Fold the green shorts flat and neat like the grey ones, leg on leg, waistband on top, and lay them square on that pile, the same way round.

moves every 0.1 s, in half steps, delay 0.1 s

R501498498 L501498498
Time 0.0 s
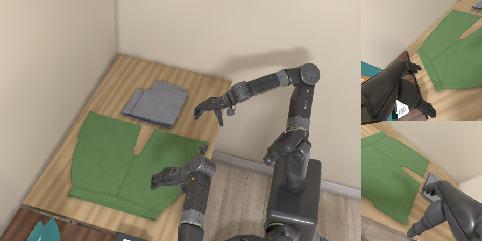C547 R557797530500600500404500530096t515488623i521606624m504606625r487607622l472604602e653745554 L516799444500600500596500470096t515512623i521394624m504394625r487393622l472396602e531768360

B503498502
B511493506
B523486512
R495502504 B534479517
B543473522
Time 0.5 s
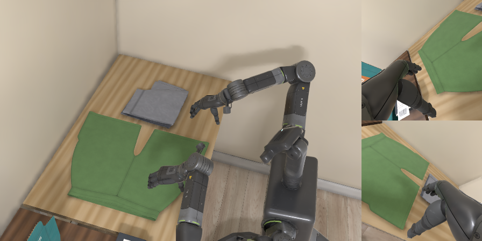C547 R550796533500600500404500527096t515488623i521606624m504606625r487607622l472604602e647745558 L512798446500600500596500473096t515512623i521394624m504394625r487393622l472396602e529768362

B550470525
B554468528
B554468527
B552468527
B548471525
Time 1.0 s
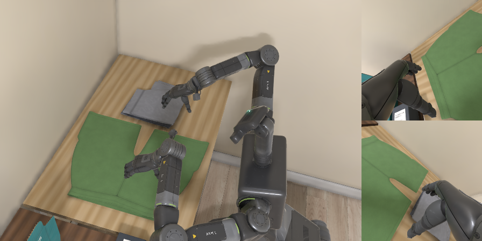C547 R515797549500600500401500517096t515488623i521606624m504606625r487607622l472604602e608745585 L486799459500600500599500483096t515512623i521394624m504394625r487393622l472396602e511768377

B541475521
B531481516
B520487511
B509494505
hold
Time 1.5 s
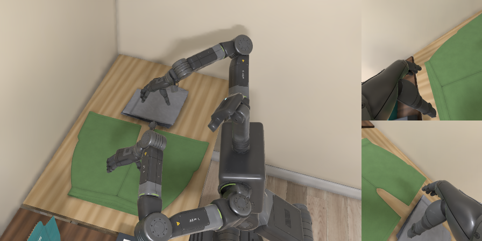C547 R497797555501600500401501512096t515488623i521606624m504606625r487607622l472604602e589745596 L473799464500600500599499488096t515512623i521394624m504394625r487393622l472396602e504768382

hold
hold
hold
hold
hold
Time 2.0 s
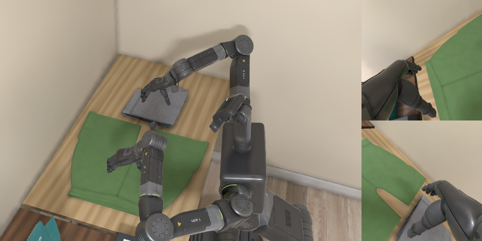C547 R497797555500600500401500512096t515488623i521606624m504606625r487607622l472604602e588745596 L473799464500600500599500488096t515512623i521394624m504394625r487393622l472396602e503768383

hold
hold
R501496503
R497494514498504503500
R493488528496508507500
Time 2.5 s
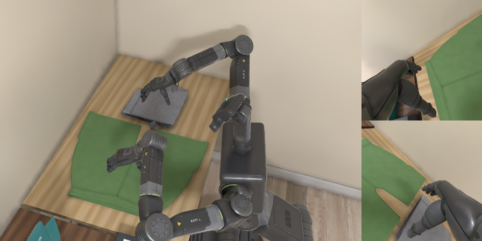C547 R497797556500600500401500512096t515488623i521606624m504606625r487607622l472604602e588745596 L473799464500600500599500488096t515512623i521394624m504394625r487393622l472396602e503768383

R490480545495512509500
R488476565491516511500e524532518 L501498498
R488478583490520513500e528544523
R489482597487522515500e531560527
R489490609485524514500e527572529
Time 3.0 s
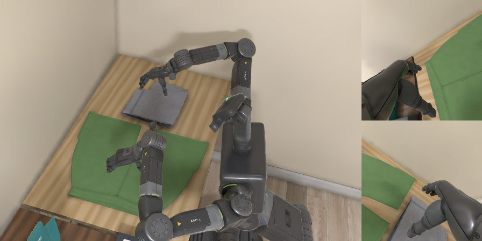C547 R494793571490599493404492525096t515488623i521606624m504606625r487607622l472604602e593753601 L473799464500600500599500488096t515512623i521394624m504394625r487393622l472396602e503768383

R489500616483524513500e520582530
R488516615483524513500e508590527
R485536611481524510500e500600525
R478554600480520507500e484604521
R466570584480516503500e466604515
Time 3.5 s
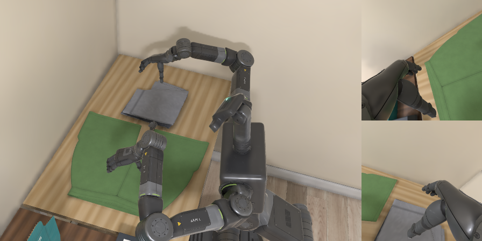C547 R489799602476595478413489548096t515488623i521606624m504606625r487607622l472604602e596780609 L473799464500600500599500488096t515512623i521394624m504394625r487393622l472396602e503768383

R453584563482512499500e444602510
R440594537484508496500e428600501
R422590508487500495500e414584493
R413592483492496491500e399572484
R403578461499490490500e389554476
